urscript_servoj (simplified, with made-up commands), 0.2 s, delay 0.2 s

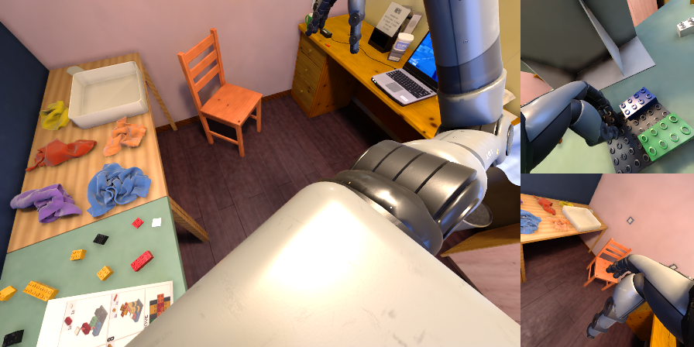R joints -22 67 66 128 89 -101 13, 355 -491 527, 0 0 -100, 100 0 0, 96, tips 17 -13 122, 29 106 123, 6 107 125, -18 107 121. L joints -27 56 12 74 93 -92 -132, 178 579 35, 0 0 -100, 12 99 0, 26, tips 17 -25 123, 25 -67 124, 6 -67 124, -14 -42 57. Torso joints 778. Base. Camera 100 -45 737, 38 -34 -86, -66 -75 0
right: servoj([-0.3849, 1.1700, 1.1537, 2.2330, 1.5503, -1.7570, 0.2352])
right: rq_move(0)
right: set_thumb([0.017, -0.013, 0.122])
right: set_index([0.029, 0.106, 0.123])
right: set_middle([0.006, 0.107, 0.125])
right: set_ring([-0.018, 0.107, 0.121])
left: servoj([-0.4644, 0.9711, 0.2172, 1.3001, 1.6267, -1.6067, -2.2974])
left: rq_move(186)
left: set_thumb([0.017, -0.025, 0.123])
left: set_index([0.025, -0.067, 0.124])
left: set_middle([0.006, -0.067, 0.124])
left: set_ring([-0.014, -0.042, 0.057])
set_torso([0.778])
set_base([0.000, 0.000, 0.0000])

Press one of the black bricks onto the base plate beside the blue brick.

right: servoj([-0.3846, 1.1711, 1.1533, 2.2341, 1.5504, -1.7570, 0.2371])
left: servoj([-0.4500, 0.9658, 0.2049, 1.2831, 1.6191, -1.6027, -2.3038])
left: rq_move(226)
left: set_thumb([0.020, -0.053, 0.114])
left: set_index([0.024, -0.054, 0.120])
left: set_middle([0.006, -0.052, 0.119])
set_base([0.000, 0.000, -0.0001])
